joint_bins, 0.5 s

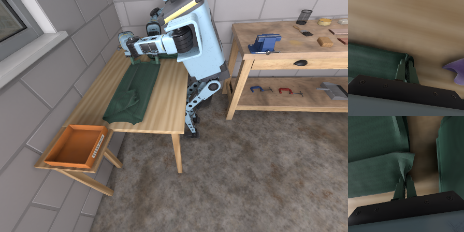R joints 100 37 -101 134 -114 80 100, 311 -110 815, 1 7 -100, -1 -100 -7, 6. L joints 101 -15 -90 46 -103 84 61, 531 -111 816, -1 3 -100, -2 -100 -3, 6. Torso joints 416. Base. Camera -8 1019 1481, 13 -62 -77, -99 -11 -8

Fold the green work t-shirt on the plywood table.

134 124 133 131 139 137 132 0 133 134 131 141 130 133 133 15 128 128 128 128
